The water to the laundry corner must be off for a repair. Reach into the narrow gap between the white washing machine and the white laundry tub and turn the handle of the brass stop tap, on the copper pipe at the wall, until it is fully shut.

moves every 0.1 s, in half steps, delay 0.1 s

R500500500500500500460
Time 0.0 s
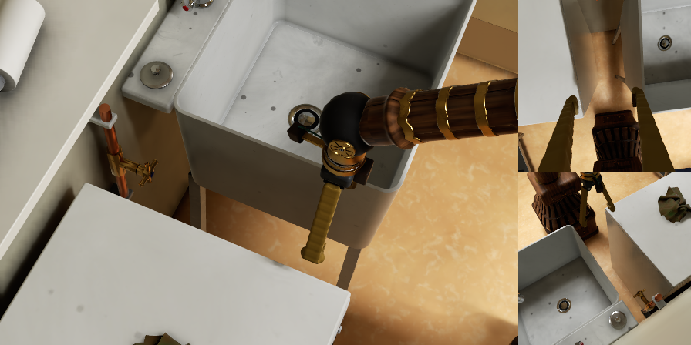C561 R543853422500600500539500592140

R490500505501500503460
R476498515503498509460
R458496526507494517500
R442496536511490525500
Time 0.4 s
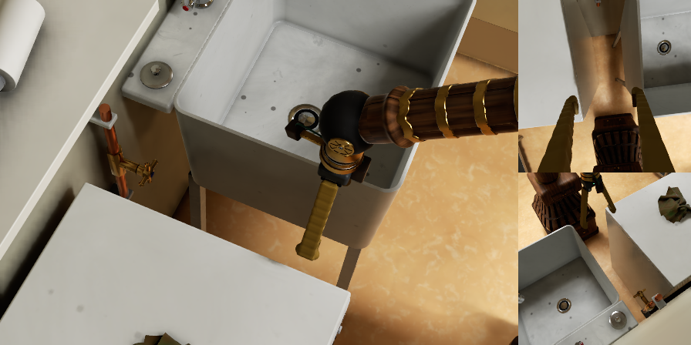C561 R539853425496600502537500593140

R434498539513488530500
R432498541515488532500
R432498539516488535460
R436500536518486533460
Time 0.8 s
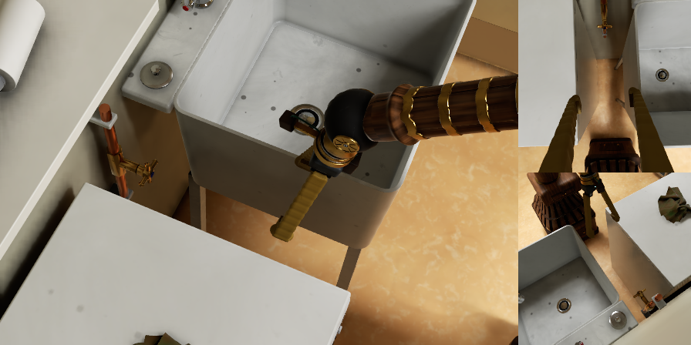C561 R524853433475596509529498596122

R441504533521486532462
R441508531521486532500
R442512529521486532500
R444516528522488530500
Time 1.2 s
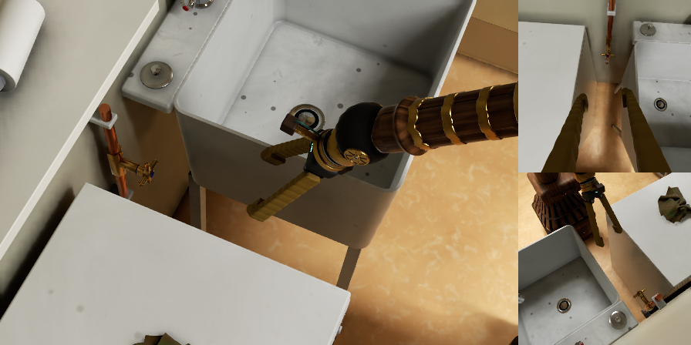C561 R511854440452586518520490597086

R448520525522488530500
R448526523523488531500
R451530522526488530500
R455534521526490530500
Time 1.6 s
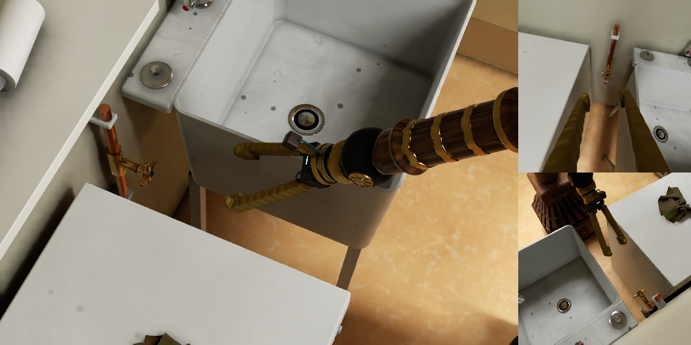C561 R499859446434570526514478596080

R456536519526490530500
R458540518527492528500
R458542518527494528500
R458544518527494528500
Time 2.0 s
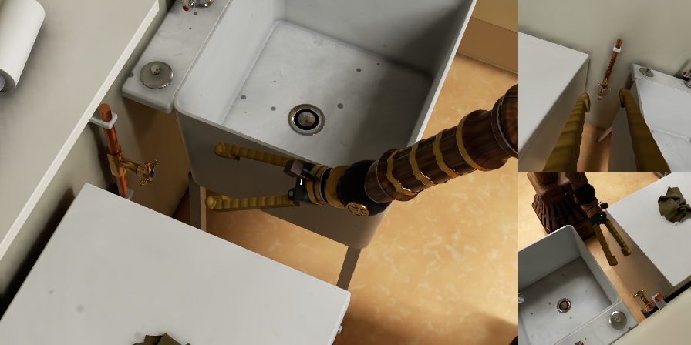C561 R489867450420550533514462592080

R458548518527494528500
R456548517529496528500
R454550517529496528500
R454552518527498528500
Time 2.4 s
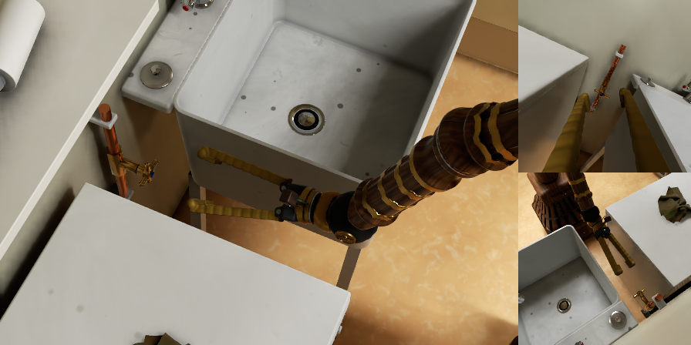C561 R480878454411526537519447583080

R456548519523498527500
R459540516520498523500
R466530514515500518500
R476520509511500512500
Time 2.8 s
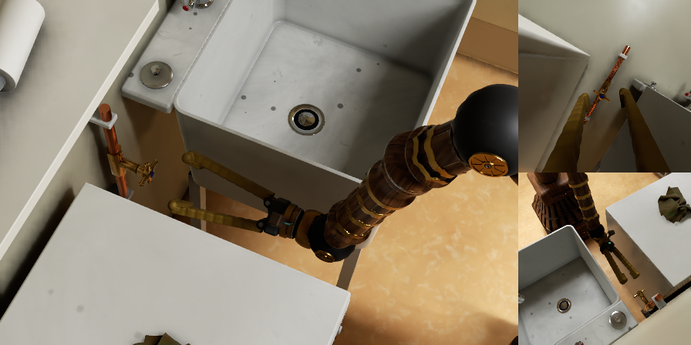C561 R470887458408505538528439574080

R488510504
R495504503501500503500
hold
hold
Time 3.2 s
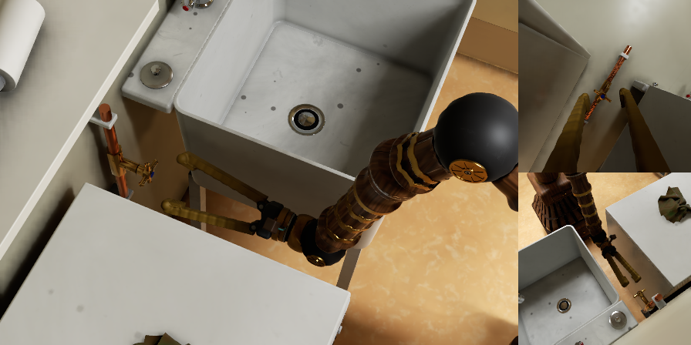C561 R468890459408500539530438572080

hold
R475506513
R448514525502500501500
R436516529
R436514527501500498500
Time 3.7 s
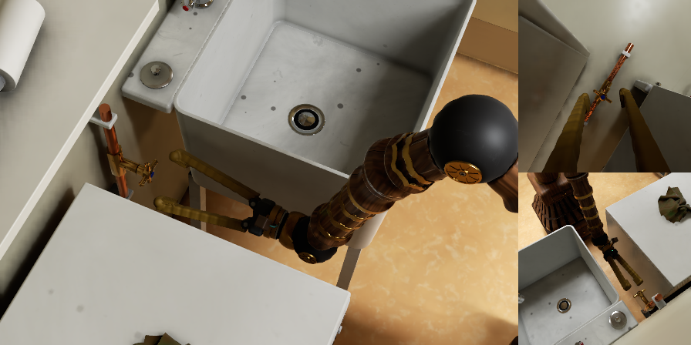C561 R462891462408500539530437572080

R446506522501500498500
R463502515
R480498508
R495498503
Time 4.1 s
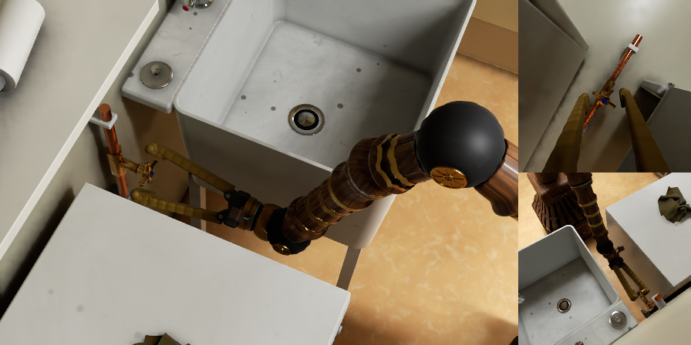C561 R451893467408500539530437571080

hold
hold
R500498500500500500460
R500498500500500500460
R500500500500500500460
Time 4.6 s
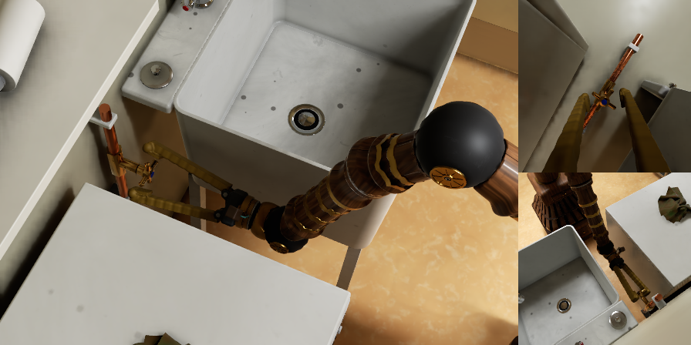C561 R450893467408500539530437571080

hold
R500498500500500500460
R500498500500500500466
hold
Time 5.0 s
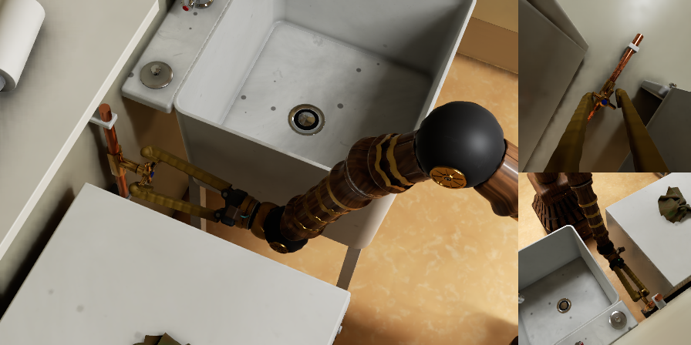C561 R450893467408500539530437571055

hold
hold
hold
R502498501497500503500
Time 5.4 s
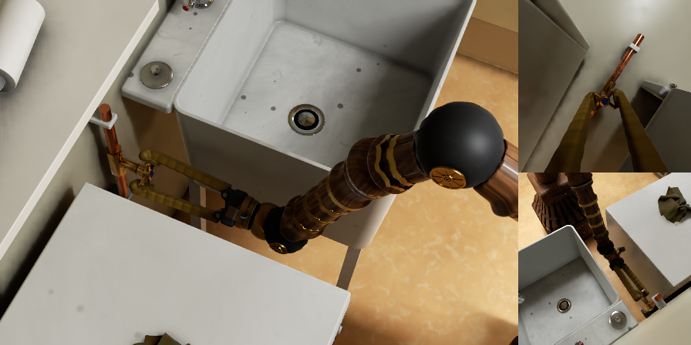C561 R450893467408500539530436571045

R502498501485500508500
R500498500468500513500
R502498501453500520500
R502498501441500525500
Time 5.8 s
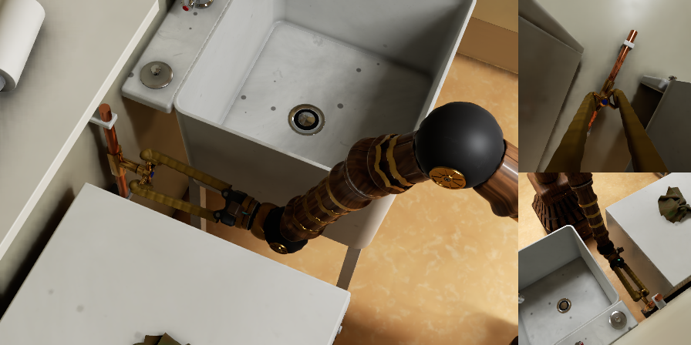C561 R450893467408500539533449580045

R502498501434500529500
R500498500431500530500
R500498500429500529500
R500498500432500528500
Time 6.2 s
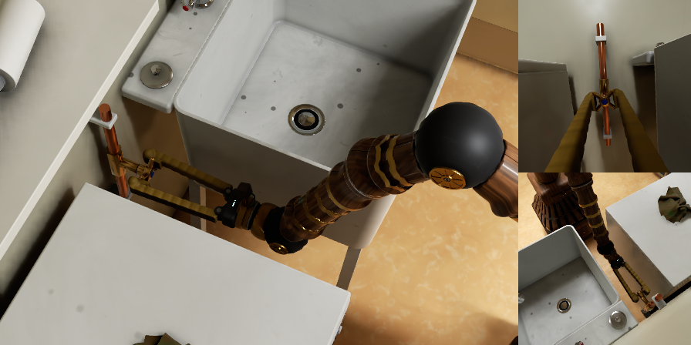C561 R450893467408500539539500592045

R500498500432500528500
R500498500434500527500
R500498500442500523500
R500498500451500520500
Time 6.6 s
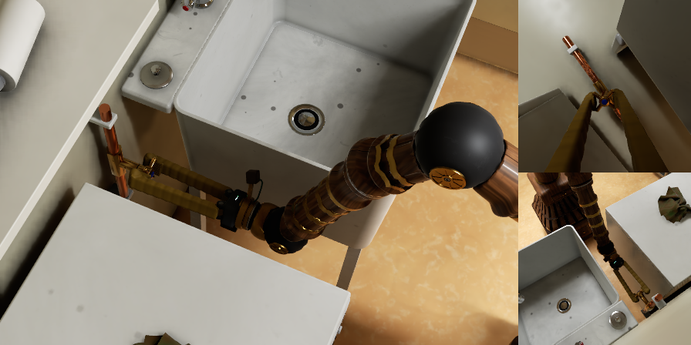C561 R450893467408500539534550580045

R500498500463500515500
R500498500473500512500
R500498500480500508500
R500498500487500506500
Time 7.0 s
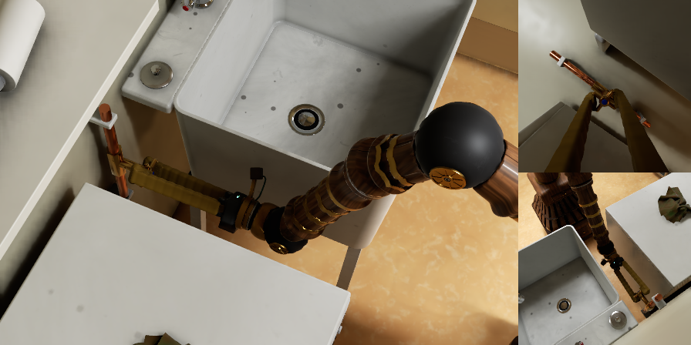C561 R450893467408500539527571565045

R500498500490500505500
hold
hold
R500498500491500503535
hold
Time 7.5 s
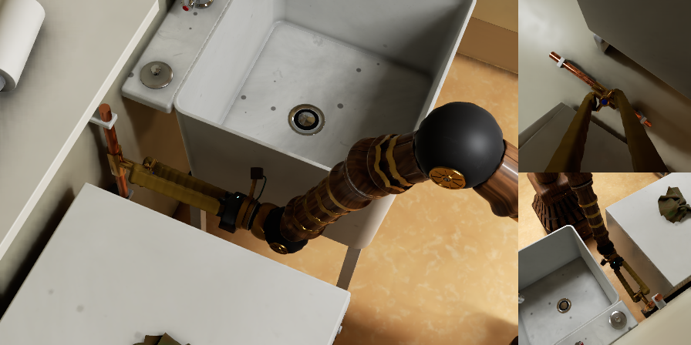C561 R450893467408500539527571565045

hold
hold
hold
hold
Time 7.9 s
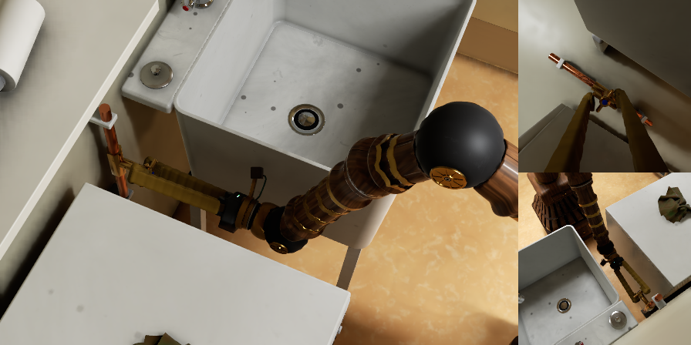C561 R450893467408500539526573563059

hold
hold
hold
hold
R512498496
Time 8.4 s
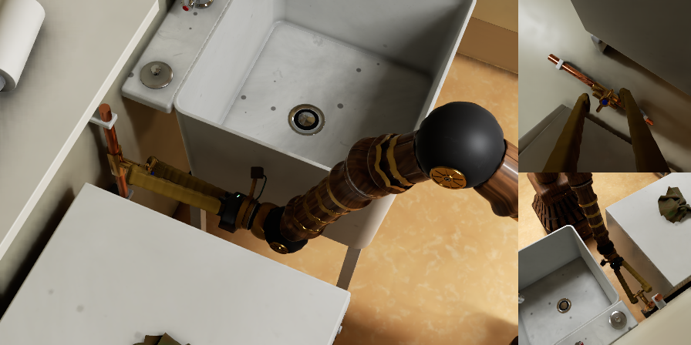C561 R450893467408500539526574562080

R532496487
R554486478501500496500
R573472471503500491500
R576454468507500485500
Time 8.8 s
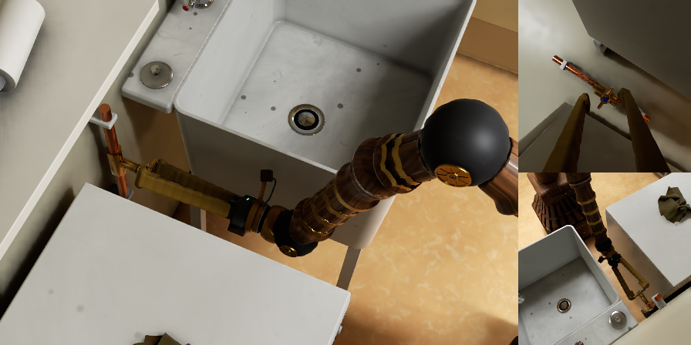C561 R456892464408501539527574562080

R568438472509498480500
R556426476509498473500
R546416482510498470500
R534416486512496470500
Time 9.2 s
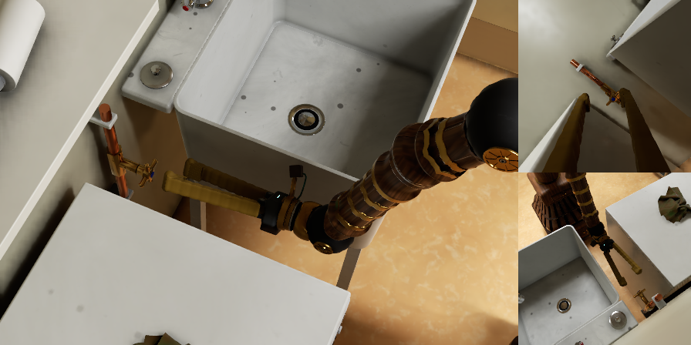C561 R471879458408512538536565567080

R524422491511496472500
R515434494508496477500
R508454494503498484500
R505476497501498490500
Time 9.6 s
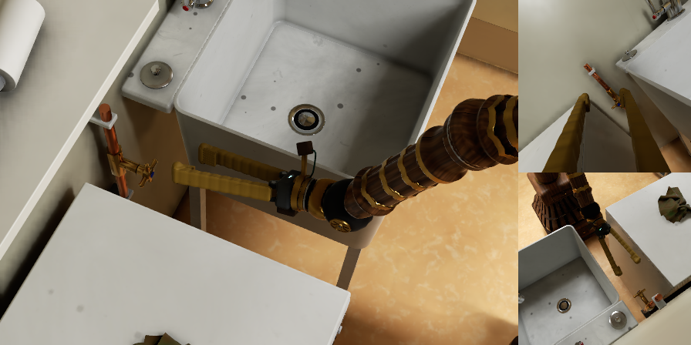C561 R477862456411526537545551573080

R503490499501500496500
R500498500
hold
hold
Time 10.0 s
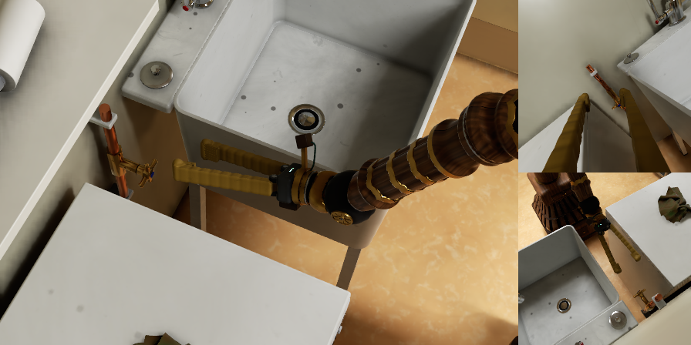C561 R478859455412530537547549573080

hold
hold
hold
hold
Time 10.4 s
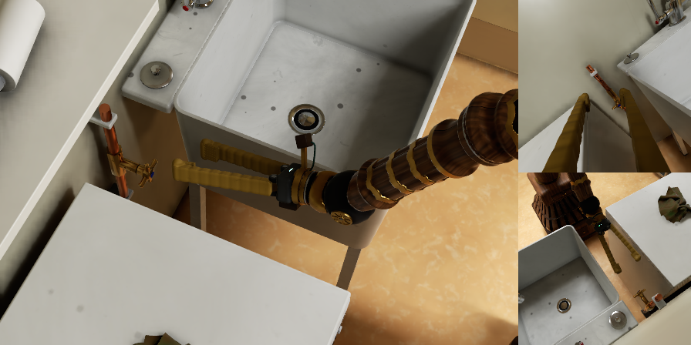C561 R478859455412529537547549573080

hold
hold
hold
hold
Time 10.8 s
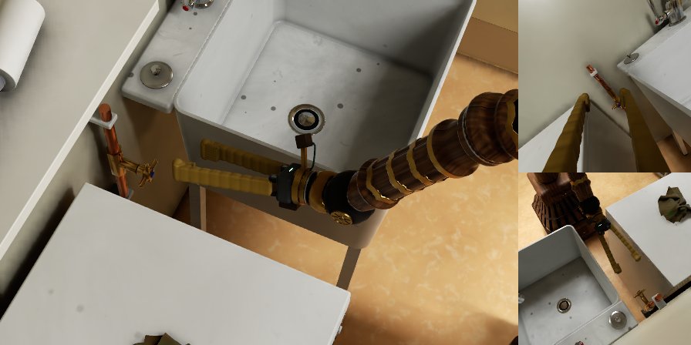C561 R478859455412529537547549573080

done
